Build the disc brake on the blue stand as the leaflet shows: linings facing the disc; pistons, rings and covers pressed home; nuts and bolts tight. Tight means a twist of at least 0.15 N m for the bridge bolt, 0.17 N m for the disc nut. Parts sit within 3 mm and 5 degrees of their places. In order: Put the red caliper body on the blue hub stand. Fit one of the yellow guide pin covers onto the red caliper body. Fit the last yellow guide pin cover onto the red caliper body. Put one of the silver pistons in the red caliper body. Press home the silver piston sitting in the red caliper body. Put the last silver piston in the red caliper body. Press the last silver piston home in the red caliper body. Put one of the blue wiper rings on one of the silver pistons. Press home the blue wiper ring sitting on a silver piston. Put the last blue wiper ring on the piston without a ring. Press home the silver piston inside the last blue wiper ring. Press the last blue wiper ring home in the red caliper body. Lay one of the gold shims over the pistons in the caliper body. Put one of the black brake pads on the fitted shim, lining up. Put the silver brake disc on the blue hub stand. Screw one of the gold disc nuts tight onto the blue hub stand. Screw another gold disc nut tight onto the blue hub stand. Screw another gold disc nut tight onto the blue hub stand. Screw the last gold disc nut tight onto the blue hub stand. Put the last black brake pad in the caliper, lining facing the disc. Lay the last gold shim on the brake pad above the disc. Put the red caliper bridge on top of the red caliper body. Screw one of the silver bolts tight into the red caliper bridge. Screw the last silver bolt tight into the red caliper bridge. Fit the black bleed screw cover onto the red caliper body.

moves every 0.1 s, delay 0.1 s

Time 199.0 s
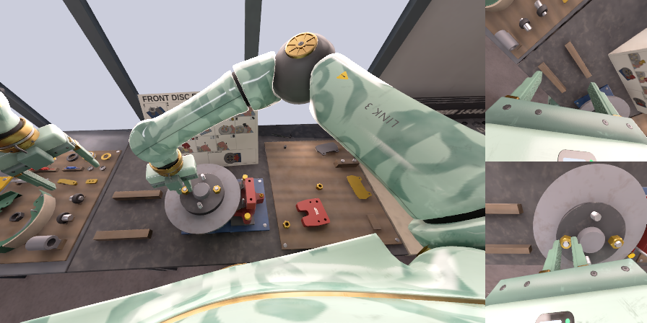C554 R457616306499600501599501517020e523531312 L391594305500600500573500569089e366537237 E488554

R502499498499556499500
R502499498499535499500
R502499498500513499500
hold
hold
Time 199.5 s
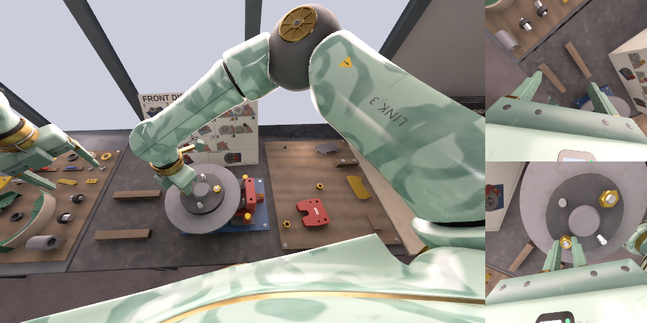C554 R457616306498600500583502445020e521525309 L391594305500600500573500569089e366537237 E488554

R502499498500499499510
hold
R501499498
hold
R500500499500496500500
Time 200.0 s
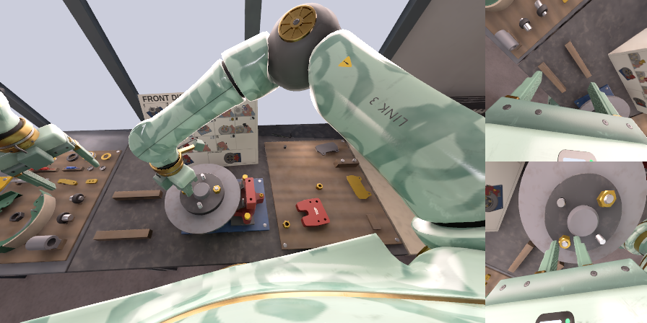C554 R457616306499600501583501444030e520525309 L391594306500600500573500569089e366537237 E488554

R500500500500476500500
R500499500500454500500
R501500502500442501500
R501500502500440501500
R500500501500440501500
